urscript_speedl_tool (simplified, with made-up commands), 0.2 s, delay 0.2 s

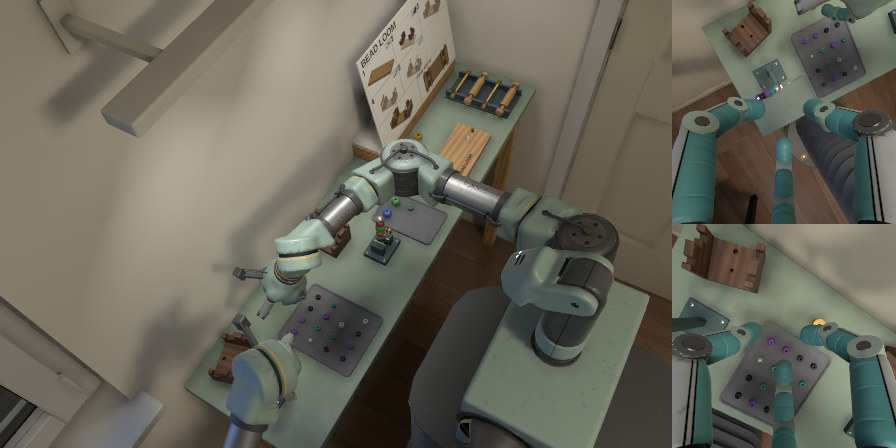R -259 1155 586, -38 92 7, 46 12 88, 39, tips 0 -31 146, 22 13 146, -23 13 146. L -220 1021 383, -14 91 38, 49 -27 83, 41, tips 0 29 147, 24 -14 146, -25 -14 146. Base. Camera 1309, -9 83 55, 99 11 0

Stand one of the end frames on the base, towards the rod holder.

right: speedl(in_tool([0.017, -0.053, 0.127, 0.00, 0.09, -0.34]), a=5)
right: rq_move(181)
right: set_thumb([0.000, -0.003, 0.006])
right: set_index([0.028, 0.015, 0.008])
right: set_middle([-0.031, 0.019, 0.008])
left: speedl(in_tool([0.000, 0.000, 0.000, 0.00, 0.00, 0.00]), a=5)
left: rq_move(180)
left: set_thumb([0.000, 0.000, 0.000])
left: set_index([0.000, 0.000, 0.000])
left: set_middle([0.000, 0.000, 0.000])
set_base([0.000, 0.000, 0.00])
